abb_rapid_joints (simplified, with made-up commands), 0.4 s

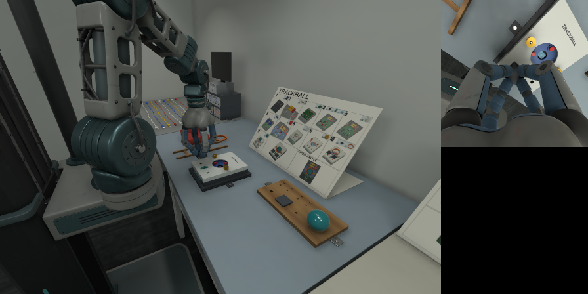R joints 81 -121 6 124 0 50 130, 320 31 901, 0 0 -100, 0 -100 0, 18, tips 0 -18 158, 19 0 158, 0 19 158, -18 0 158. Torso joints 551. Base. Camera 122 -572 1224, 37 81 -45, 90 -43 -2
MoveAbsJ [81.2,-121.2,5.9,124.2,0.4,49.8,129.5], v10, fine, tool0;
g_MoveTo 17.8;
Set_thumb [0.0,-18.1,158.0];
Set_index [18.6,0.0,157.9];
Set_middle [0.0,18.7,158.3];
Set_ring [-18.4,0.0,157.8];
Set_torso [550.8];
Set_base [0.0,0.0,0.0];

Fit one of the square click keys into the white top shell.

MoveAbsJ [78.9,-119.6,6.3,126.4,-0.1,47.2,130.6], v40, fine, tool0;
g_MoveTo 3.1;
Set_thumb [0.0,-11.0,154.8];
Set_index [8.7,0.0,153.3];
Set_middle [0.0,7.6,153.0];
Set_ring [-8.2,0.0,152.7];
Set_base [0.1,0.0,0.0];
